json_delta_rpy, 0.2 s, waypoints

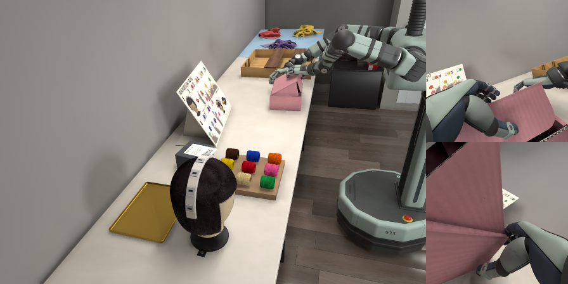R 669 -145 47, 20 49 -85, 69 55 48, 61, tips 12 3 105, 17 76 105, 3 76 106, -10 77 102. L 561 -58 137, 38 -55 -74, -92 -14 -36, 61, tips 13 -1 104, 18 -74 105, 4 -75 105, -10 -75 102. Base. Camera 377 1671 769, 32 -80 -51, -94 -33 -8

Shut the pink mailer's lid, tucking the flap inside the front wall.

{"right": {"position": {"x": -0.9, "y": -0.4, "z": -1.1}, "rotation": {"roll": 0.0, "pitch": 0.0, "yaw": 0.2}, "grip": 0.74, "thumb": {"thumb_x": 0.1, "thumb_y": 0.1, "thumb_z": 0.0}, "index": {"index_x": 2.0, "index_y": -2.8, "index_z": 0.1}, "ring": {"ring_x": 0.0, "ring_y": -0.5, "ring_z": 0.0}}, "left": {"position": {"x": 3.1, "y": 0.8, "z": -1.3}, "rotation": {"roll": -0.2, "pitch": 0.6, "yaw": 0.1}, "grip": 0.57, "thumb": {"thumb_x": -2.9, "thumb_y": -6.6, "thumb_z": 0.0}, "index": {"index_x": -0.1, "index_y": 0.3, "index_z": 0.0}, "middle": {"middle_x": 0.0, "middle_y": -0.2, "middle_z": 0.0}, "ring": {"ring_x": 0.0, "ring_y": 0.1, "ring_z": 0.0}}, "base": {"forward": 0.0, "left": -0.1, "turn_left": 0.0}}
